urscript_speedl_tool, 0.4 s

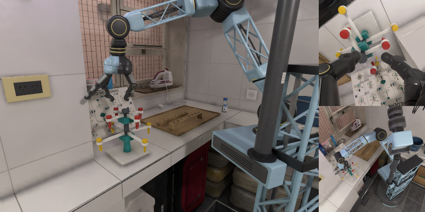R -175 177 779, -6 99 13, -97 -3 -23, 39, tips 0 -33 176, 30 125 157, 0 29 178, -30 119 162. Base. Camera 503, 0 27 96, 100 -1 0

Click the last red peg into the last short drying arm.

speedl(in_tool([-0.005, 0.069, 0.049, 0.01, -0.05, -1.30]), a=5)
rq_move(217)
set_thumb([0.000, 0.014, 0.000])
set_index([0.000, 0.000, 0.000])
set_middle([0.000, -0.017, 0.000])
set_ring([0.000, 0.000, 0.000])
set_base([0.000, 0.000, 0.000])
